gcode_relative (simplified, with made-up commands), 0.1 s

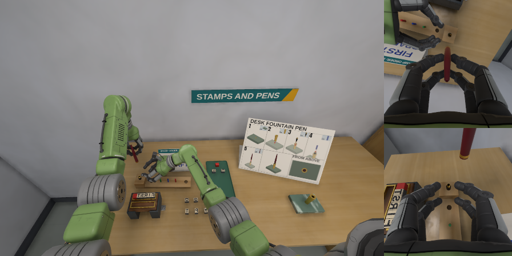R 605 139 107, 13 81 -58, 99 -17 -1, 25, tips 18 -21 147, 18 20 147, -18 21 147, -18 -21 147. L 660 186 218, 0 0 -100, -8 100 0, 8, tips 18 11 146, 18 -14 146, -18 -6 146, -18 4 146. Base. Camera 120 -12 800, 75 -11 -66, -15 -99 0

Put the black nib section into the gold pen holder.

T1 G91 G1 X0.6 Y3.4 Z-1.7 A0.0 B0.0 C0.0 S25.6
T2 G91 G1 X3.3 Y7.8 Z11.1 A-0.1 B0.0 C6.8 S0.0
